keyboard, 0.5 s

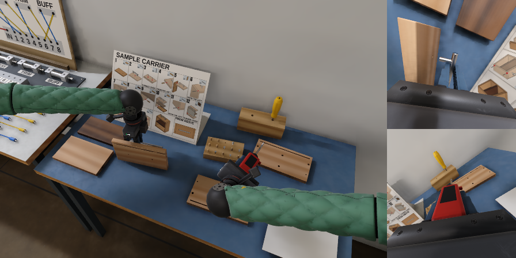R 178 762 496, 48 39 79, 76 26 -59, 42. L -214 868 670, 0 100 -4, 26 4 97, 11. Base. Camera 931, 0 76 65, 100 0 0

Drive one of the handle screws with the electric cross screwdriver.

R> a90 f35 s60 i10 q14 l17 x10 L> x11
